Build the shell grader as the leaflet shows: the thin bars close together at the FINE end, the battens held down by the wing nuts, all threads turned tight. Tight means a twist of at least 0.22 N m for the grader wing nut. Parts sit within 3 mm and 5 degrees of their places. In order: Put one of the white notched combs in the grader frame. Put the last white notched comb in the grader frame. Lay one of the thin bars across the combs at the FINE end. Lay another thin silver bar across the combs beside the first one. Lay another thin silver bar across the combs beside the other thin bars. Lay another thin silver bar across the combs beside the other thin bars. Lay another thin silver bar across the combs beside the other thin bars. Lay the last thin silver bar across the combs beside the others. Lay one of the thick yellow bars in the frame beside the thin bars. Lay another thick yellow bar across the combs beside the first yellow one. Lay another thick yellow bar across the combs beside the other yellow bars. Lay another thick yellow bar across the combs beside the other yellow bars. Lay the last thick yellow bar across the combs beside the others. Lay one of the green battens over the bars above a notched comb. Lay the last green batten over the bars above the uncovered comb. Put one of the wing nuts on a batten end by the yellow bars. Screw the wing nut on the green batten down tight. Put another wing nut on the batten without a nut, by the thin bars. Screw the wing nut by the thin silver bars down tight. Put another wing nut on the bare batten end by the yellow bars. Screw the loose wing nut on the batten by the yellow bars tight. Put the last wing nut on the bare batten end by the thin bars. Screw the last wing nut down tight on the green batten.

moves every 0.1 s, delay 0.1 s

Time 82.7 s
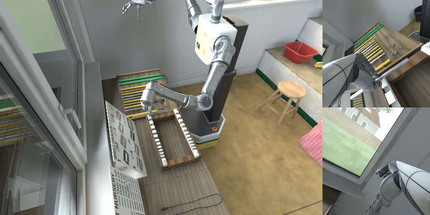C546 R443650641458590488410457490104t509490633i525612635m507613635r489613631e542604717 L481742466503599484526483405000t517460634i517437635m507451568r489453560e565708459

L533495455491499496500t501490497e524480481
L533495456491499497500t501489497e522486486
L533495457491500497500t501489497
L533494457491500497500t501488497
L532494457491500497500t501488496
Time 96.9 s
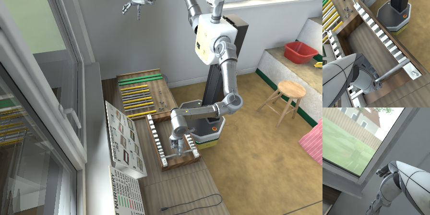C546 R443650641458590488410457490104t509490633i525612635m507613635r489613631e542604717 L526753399512582444525443422005t516465635i517435635m507451568r489453560e600694443

Lm500503505r500502506
Lt500500499m500500506r501503507
L500494504m500500504r500502507
L499488507t500499500m500500507r500501505
L499478508
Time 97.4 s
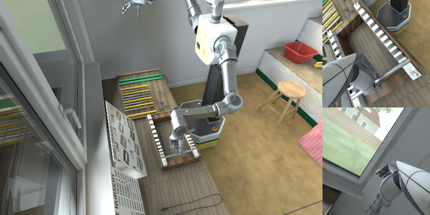C546 R443650641458590488410457490104t509490633i525612635m507613635r489613631e542604717 L525752399512582444525443422006t516466634i517434635m507452574r489457569e601694443

L498471509m499500505
L494466513r500500501
L489467519
L480479530i499500500
L473491540
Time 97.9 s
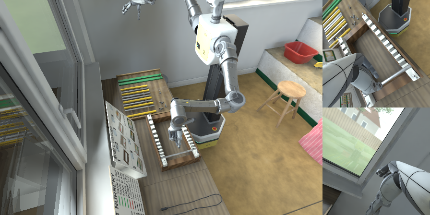C546 R443650641458590488410457490104t509490633i525612635m507613635r489613631e542604717 L522737407512582444525443422006t516465635i517434635m506453580r489457571e599689441

L469499545
L469500545
L469500546
L470500546e469516511
L470500546e469508509
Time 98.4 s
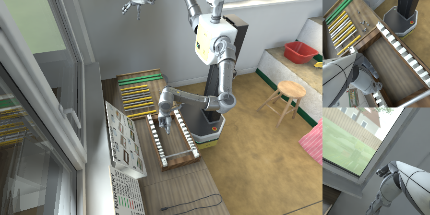C546 R443650641458590488410457490104t509490633i525612635m507613635r489613631e542604717 L506737431513582444525442422006t516465635i517434635m506453580r489457571e586696445

L470500545e469500507
L469500545e467501509
L469500545e465506513
L470499545e465499512
L470499545e465497513
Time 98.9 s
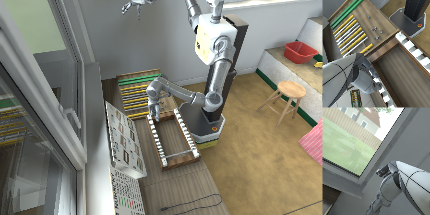C546 R443650641458590488410457490104t509490633i525612635m507613635r489613631e542604717 L491737453513582444525442422006t516465635i517434635m506453580r489457571e572697450

L470500545502500501500
L471501543504500502500
L475501536509501503500
L481503529514501504500
L487504519517501505500
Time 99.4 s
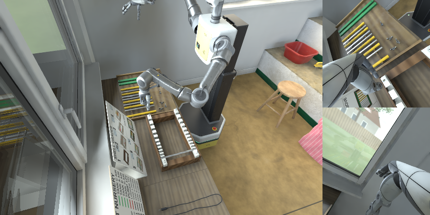C546 R442650642458590488410457490104t509490633i525612635m507613635r489613631e542604717 L475738478511587451526450417006t516465635i517434635m506453580r489457571e555699460

L491504512518501505500
L493504509519501506500
L493504509519501506500
L492505510519501505500
L492506510518501505500
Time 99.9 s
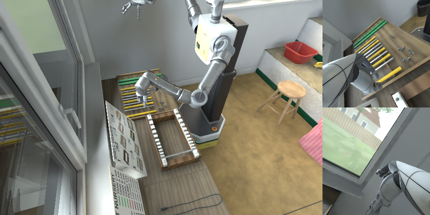C546 R443650641458590488410457490104t509490633i525612635m507613635r489613631e542604717 L469741486503598482527482405006t516465635i517434635m506453580r489457571e556704462

L492508511518500505500
L491511513517500505500
L490518515513501503500
L489522517509501502500
L489525517505500502500
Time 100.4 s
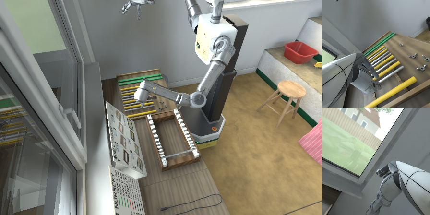C546 R443650641458590488410457490104t509490633i525612635m507613635r489613631e542604717 L464748495497599511526512404006t516465635i517434635m506453580r489457571e554711468

L490524515502500502500
L493519512501500501500
L496513508
L499507504
hold
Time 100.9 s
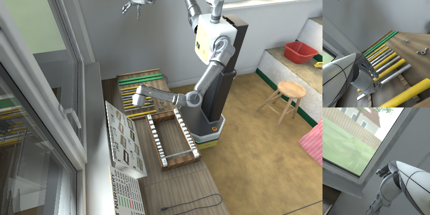C546 R443650642458590488410457490104t509490633i525612635m507613635r489613631e542604717 L459759502496599515526516405006t516465635i517434635m506453580r489457571e551715474

hold
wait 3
L501499499
hold
hold
hold
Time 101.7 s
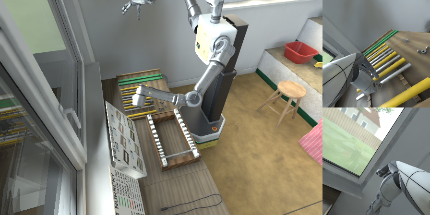C546 R443650641458590488410457490104t509490633i525612635m507613635r489613631e542604717 L459759502496599515526516405006t516465635i517434635m506453580r489457571e551715474

L502503500
L502508500
L502512501
L501512501
L501510502
L501508501
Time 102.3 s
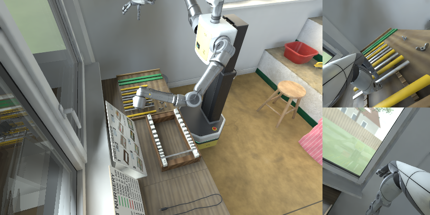C546 R443650641458590488410457490104t509490633i525612635m507613635r489613631e542604717 L460764502496599515526516405006t516465635i517434635m506453580r489457571e551716475

L501505500
L501501500i501500500
hold
Lt501496500i500503500
Lt501494500i500504500
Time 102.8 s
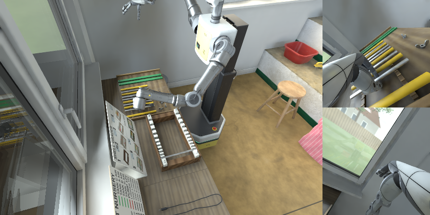C546 R443650641458590488410457490104t509490633i525612635m507613635r489613631e542604717 L459766502496599515526516405005t516465635i517434635m506453580r489457571e551717476

Lt501494500i500504500
Li500501500
Lt500495498i500504498
Lt501492497i501509497m501500497r500500497
Lt501489496i502512496
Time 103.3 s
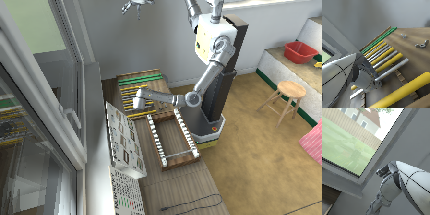C546 R443650641458590488410457490104t509490633i525612635m507613635r489613631e542604717 L459766502496599515526516405000t517461634i517437635m507453579r489457571e551717476

Lt501489496m500500496r500500497
Lt501489496m500500497r500500497
Lt501489496m500500497r500500497
Lt500489497m500500497r500500497
Lt500489497m500500497r500499497
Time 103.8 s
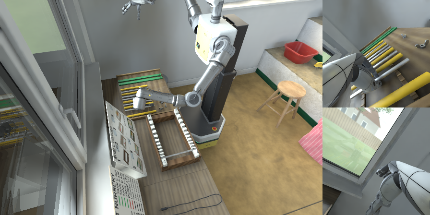C546 R443650641458590488410457490104t509490633i525612635m507613635r489613631e542604717 L459766502496599515526516405000t517460634i518437635m507453574r489457565e551717476

Lt500489497m500500497r500499497
L501496500t500489496m500500497r500499497
L501489500t500489496m500500497
L503480498t500489496m500500497r500499498
L505473495t500489497m500499498
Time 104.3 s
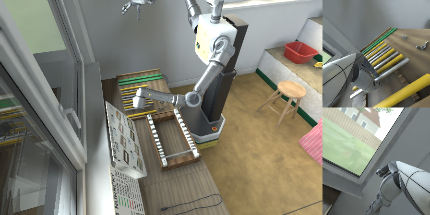C546 R443650641458590488410457490104t509490633i525612635m507613635r489613631e542604717 L460762502496599515526515405000t517460634i518437635m507452569r489455561e552716474

L509465489499500500500t500489497m500499498r500498499
L514458482498500499500t500489497
L520462473495500498500t500489496
L527475464492500497500t500489496
L531487458489500495500t500489496
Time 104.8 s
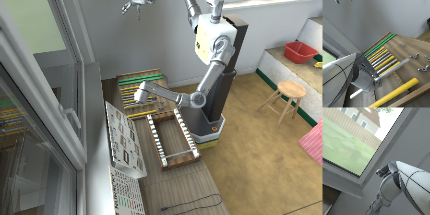C546 R443650642458590488410457490104t509490633i525612635m507613635r489613631e542604717 L468745490497600507526507404000t517460634i518437635m507451567r489453560e558709464

L532493456487500495500t500489497
L532494456486500495500t500489497
L533495455485500495500t500489497
L533495455486500495500t500489496
L533495456486499495500t500489496
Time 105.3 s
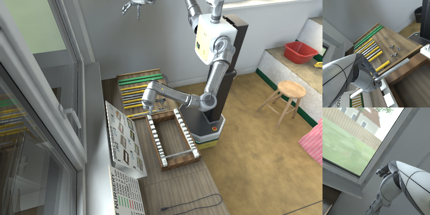C546 R443650641458590488410457490104t509490633i525612635m507613635r489613631e542604717 L484742464505598482526481405000t517460634i518437635m507451567r489453560e570701453

L533495456486499495500t500489496
L532495457485500495500t500490497
L532495457485500495500t500490497
L533496457486500495500t500490497
L533496456486500495500t500489497
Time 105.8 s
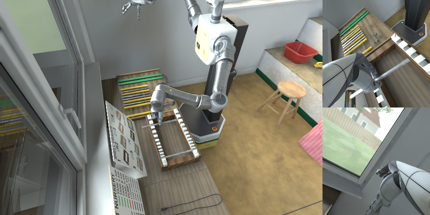C546 R443650641458590488410457490104t509490633i525612635m507613635r489613631e542604717 L501739439512589457524455414000t517460634i518437635m507451567r489453560e583693445

L532495456485499495500t500489497
L532495456485499495500t500489496
L532496456486500495500t500489496
L531499459487500496500t500490496
L528503463487500496500t500490497
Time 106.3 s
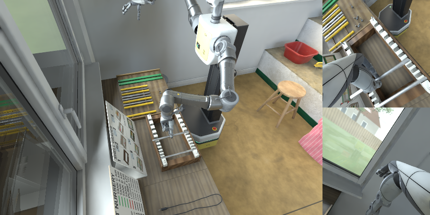C546 R443650641458590488410457490104t509490633i525612635m507613635r489613631e542604717 L517738414519575436521433428000t517460634i518437635m507451567r489453560e594686441

L523511470490500497500t500490497
L516520480494500498500t500490497
L508523489t500490497
L504520496t500490497
L502513499t500490497
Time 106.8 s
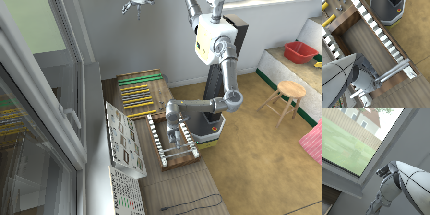C546 R443650641458590488410457490104t509490633i525612635m507613635r489613631e542604717 L524746403521567429519426435000t517460634i518437635m507451567r489453560e598687441

Lt500490497
Lt500490497
Lt500490497
L501499501t500490497
L501499501t500490497
Lt500490497
L501498502t500490497
Lt500490497
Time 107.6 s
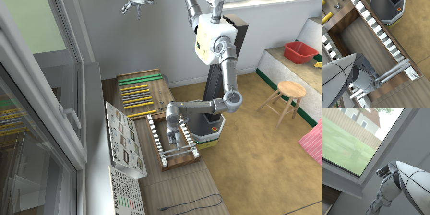C546 R443650641458590488410457490104t509490633i525612635m507613635r489613631e542604717 L524748403521567429519426435000t517460634i518437635m507451567r489453560e599689441

Lt500490497
Lt500490497
Lt500490497
L501499501t500490497
L501501500t500490497
L502503500499500499500t500490497
L502505500t500490497
L501506501500500499500t500490497
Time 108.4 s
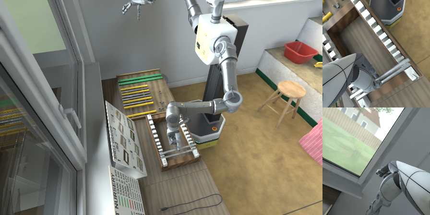C546 R443650641458590488410457490104t509490633i525612635m507613635r489613631e542604717 L524749403521567428518425436000t517460634i518437635m507451567r489453560e598689441

L501506501t500490497
L501504501t500490497
L500502501t500490497
L499501501500500501500t500490497
L499502501499500503500t500490497
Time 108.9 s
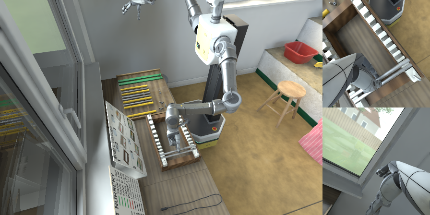C546 R443650641458590488410457490104t509490633i525612635m507613635r489613631e542604717 L524752403522567429518425436000t517460634i518437635m507451567r489453560e598690442

L501503501499500503500t500490497
L502502501499500502500t500490497
Lt500490497
Lt500489496
Lt500489496
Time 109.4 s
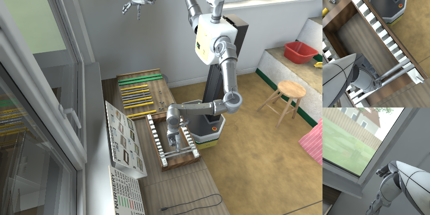C546 R443650641458590488410457490104t509490633i525612635m507613635r489613631e542604717 L524753403520566428520425437000t517461634i518437635m507451567r489453560e599691442

Lt500492497i501508497
Lt500497499i500503499
Lt500500501i500499500
Lt500501500
Li500499500
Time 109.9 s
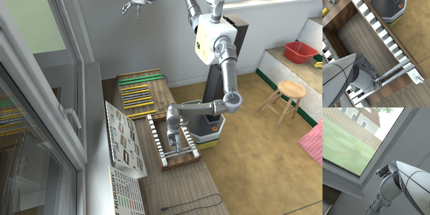C546 R443650641458590488410457490104t509490633i525612635m507613635r489613631e542604717 L524754403520566428520425437002t516462635i517436635m507451567r489453560e599691442

Lt500501500
Lt500502500i500498500
Lt500502500
Lt500502500
Li500501500
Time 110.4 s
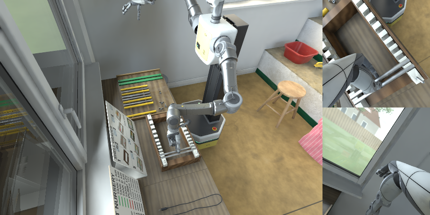C546 R443650641458590488410457490104t509490633i525612635m507613635r489613631e542604717 L524754403520567428520425437006t516464634i517434635m507451567r489453560e599691442

L500498501i500501500
L499495505
L498490509m500500502r500501502
L498479510i499500500m500500505r500501505
L498470510m500501509r500501506
L494464513i499499500m500501505r500501506
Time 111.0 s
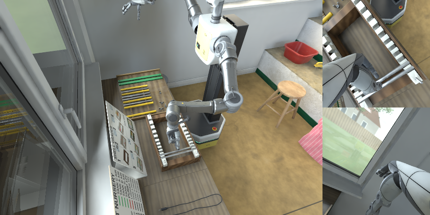C546 R443650641458590488410457490104t509490633i525612635m507613635r489613631e542604717 L523746407519566428520425437005t516465634i517434635m507452572r489454565e600688441

L489465519r500501505
L481478531m499500502r500502504
L474491541
L470499546m500500502
L470500547m500500502r500500501
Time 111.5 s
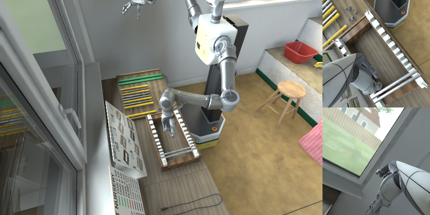C546 R443650641458590488410457490104t509490633i525612635m507613635r489613631e542604717 L512737424519567428520425437006t516465634i517433635m507453577r489457571e590689442

L471500547m500500502e466508508
L471500546m500500502e466502508
L471499546m500500502e464497508
L471500546m500500502e463497510
L471500546e462496512
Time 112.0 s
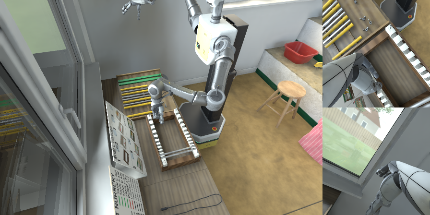C546 R443650641458590488410457490104t509490633i525612635m507613635r489613631e542604717 L497737449520566428520425437005t516465634i517433635m507453580r489457571e572690447

L471500546501500501500e462496514
L471500546e461493515
L472500546502500501500e461493517
L472500545505500502500e466500519
L473501542510500503500
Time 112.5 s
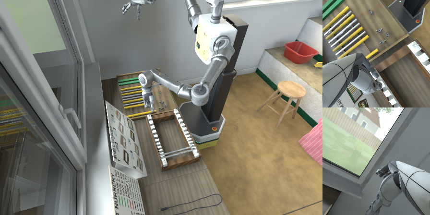C546 R443650641458590488410457490104t509490633i525612635m507613635r489613631e542604717 L482738474519568430521427435006t516465634i517433635m507453580r489457571e553687456

L478502535514501504500
L483502527517501505500
L485503522518501506500
L486503521519501507500
L487503520519501506500
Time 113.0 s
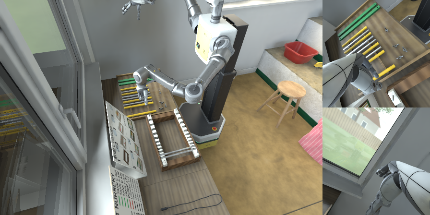C546 R443650641458590488410457490104t509490633i525612635m507613635r489613631e542604717 L471740491513587453525451416006t516465634i517433635m507453580r489457571e548692461

L487504520519501506500
L486504520519501506500e499519510
L486505519518501506500e499520511
L486508521518501506500
L486511522517501505500
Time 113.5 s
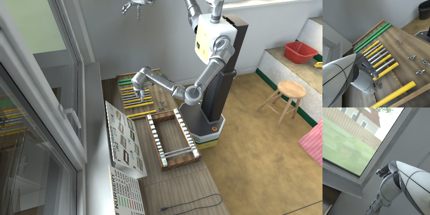C546 R443650641458590488410457490104t509490633i525612635m507613635r489613631e542604717 L463744504504599484526484405006t516465634i517433635m507453580r489457571e548701466

L486515521513500504500
L487520520509500503500
L489523519505500502500
L490524517
L493519512
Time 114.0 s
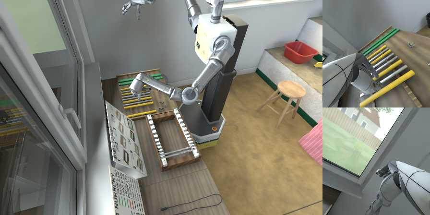C546 R443650642458590488410457490104t509490633i525612635m507613635r489613631e542604717 L456755516501600499526499403006t516465634i517433635m507453580r489457571e544708474

L496513508500500501500
L499506504
hold
hold
hold
hold
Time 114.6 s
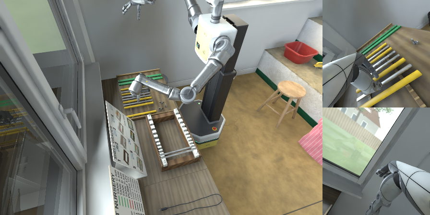C546 R443650642458590488410457490104t509490633i525612635m507613635r489613631e542604717 L455758518500600499526499403006t516465634i517433635m507453580r489457571e543710477

L501499499
hold
L501499499
L501499499
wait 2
L502503499
L503508498
L503511499
L502512499
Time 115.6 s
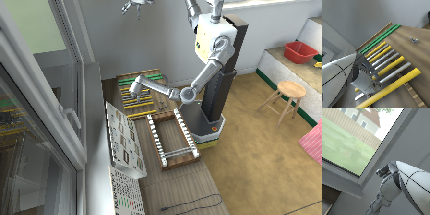C546 R443650642458590488410457490104t509490633i525612635m507613635r489613631e542604717 L455761517500600499526499403006t516465634i517433635m507453580r489457571e544711477

L502511500
L501509500
L501505500t500501500
Lt500502500
Lt500500501i500499501
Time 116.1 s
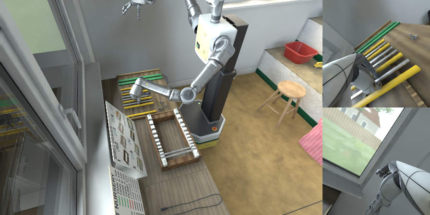C546 R443650642458590488410457490104t509490633i525612635m507613635r489613631e542604717 L455765517500600499526499403003t516463634i517436635m507453580r489457571e544712478

Lt500497501i500503501
hold
Lt500499500i500501500
Lt500495498i501505498m500500499r500500499
Lt501490496i502510496m500500496r500500497
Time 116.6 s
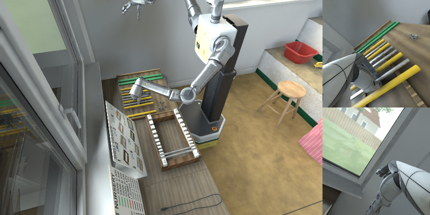C546 R443650642458590488410457490104t509490633i525612635m507613635r489613631e542604717 L455765517500600499526499403001t516462635i517437636m507453580r489457571e544712478

Lt501488496i502511496
Lt501489496m500500497r500500497
Lt501488496i502511496m500500497r500500497
Lt501489496m500500497r500500497
Lt501489497m500500497r500500497
